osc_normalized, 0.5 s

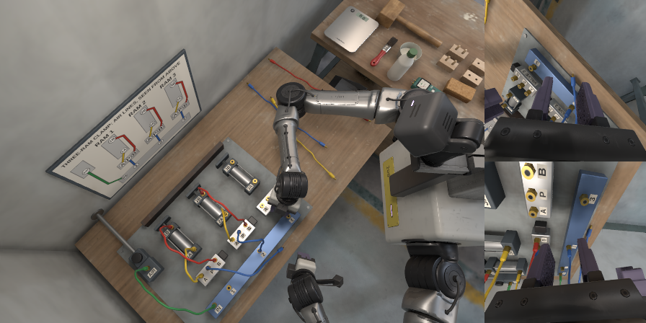R 410 56 162, 8 24 -97, -95 31 0, 36. L 333 224 147, -11 -46 -88, 14 87 -47, 36. Base. Camera 528 222 1170, 2 -31 -95, -100 -7 0

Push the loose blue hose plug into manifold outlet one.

[-0.063, -0.161, 0.088, -0.256, 0.077, 0.058, 0.24, -0.078, -0.078, -0.354, -0.385, 0.003, 0.331, 0.23, 0.000, 0.000, 0.000]
